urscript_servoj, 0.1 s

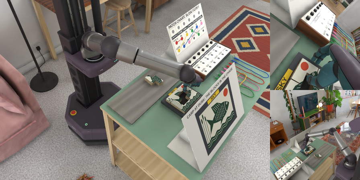R joints 19 60 54 64 -10 63 -74, 623 182 796, -3 0 -100, -1 100 0, 39, tips 15 19 125, 24 73 125, 6 73 125, -10 43 56, -22 41 51. Torso joints 497. Base. Camera 955 -614 1725, -43 48 -76, 74 68 1
servoj([0.3357, 1.0520, 0.9510, 1.1155, -0.1661, 1.1017, -1.2888])
rq_move(151)
set_thumb([0.015, 0.019, 0.125])
set_index([0.024, 0.073, 0.125])
set_middle([0.006, 0.073, 0.125])
set_ring([-0.010, 0.043, 0.056])
set_little([-0.022, 0.041, 0.051])
set_torso([0.497])
set_base([0.000, 0.000, 0.0000])

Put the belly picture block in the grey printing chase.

servoj([0.3674, 0.9839, 0.9557, 1.1747, -0.1405, 1.0650, -1.2206])
rq_move(65)
set_thumb([0.015, 0.003, 0.125])
set_index([0.024, 0.090, 0.125])
set_middle([0.006, 0.090, 0.125])
set_ring([-0.010, 0.041, 0.063])
set_little([-0.022, 0.040, 0.055])
